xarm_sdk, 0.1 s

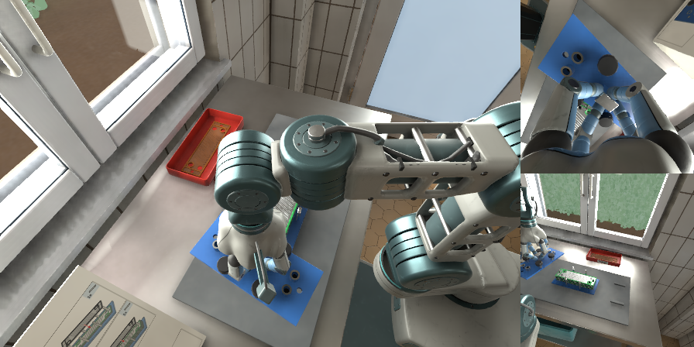R 478 227 1060, 1 0 -100, 99 -11 1, 25, tips 0 -22 156, 12 0 157, 0 22 157, -14 0 157. Base. Camera 380 379 1570, 27 -52 -81, -89 -45 -2
arm.set_servo_cartesian([478.4, 226.5, 1060.3, 179.6, -0.3, 83.6])
arm.set_gripper_position(132)
arm.move_thumb(0.0, -22.1, 155.9)
arm.move_index(12.4, 0.0, 157.2)
arm.move_middle(0.0, 21.9, 156.6)
arm.move_ring(-13.7, 0.0, 156.6)
base.move(0.0, 0.0, 0.0)

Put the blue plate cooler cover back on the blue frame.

arm.set_servo_cartesian([476.8, 202.6, 1062.2, 180.2, 0.1, 74.1])
arm.set_gripper_position(53)
arm.move_thumb(0.0, 3.8, 141.0)
arm.move_index(-28.4, 0.0, 123.2)
arm.move_middle(0.0, -18.8, 127.6)
arm.move_ring(25.2, 0.0, 124.6)
base.move(0.1, 0.0, 0.0)
